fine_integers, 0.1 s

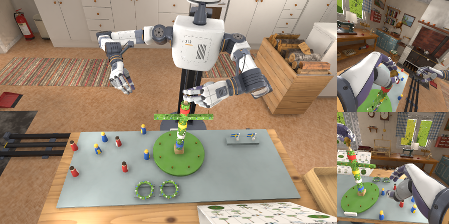R 540 -266 314, 29 60 -74, 94 -3 35, 36, tips 15 21 125, 23 72 126, 6 73 126, -10 40 66, -21 39 60. L 644 2 431, -32 -81 -50, -89 44 -14, 19, tips 15 -29 124, 24 -61 125, 6 -65 125, -10 -43 56, -22 -42 51. Base. Camera 1194 5 891, -68 -9 -72, -18 98 4
54011,-26556,31394,-18620,-20381,-10141,3603,1453,2136,12451,2334,7221,12563,599,7256,12556,-966,3990,6616,-2132,3918,5990,64355,210,43061,10798,-19121,7999,1894,1455,-2938,12407,2404,-6116,12510,605,-6548,12523,-998,-4318,5562,-2170,-4154,5075,0,0,0

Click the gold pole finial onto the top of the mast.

54000,-26557,31398,-18620,-20381,-10143,3596,1463,2116,12453,2325,7231,12588,679,7260,12534,-970,3993,6541,-2112,3920,5998,64354,211,42461,10800,-19112,7989,353,1463,-3990,12110,2357,-5916,12461,593,-5762,12235,-1012,-4348,5543,-2128,-4154,5073,-1,2,0
